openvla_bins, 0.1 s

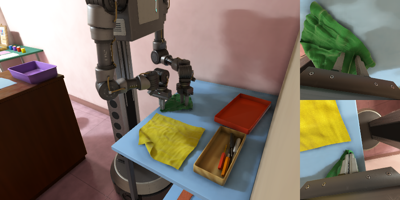R 74 44 1132, 7 87 49, -81 -24 54, 2. L 218 16 1185, 6 87 49, 48 41 -78, 33. Base. Camera 623, -7 -87 -49

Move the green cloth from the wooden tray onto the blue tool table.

128 128 128 128 128 128 6 127 127 129 128 128 128 41 128 128 128
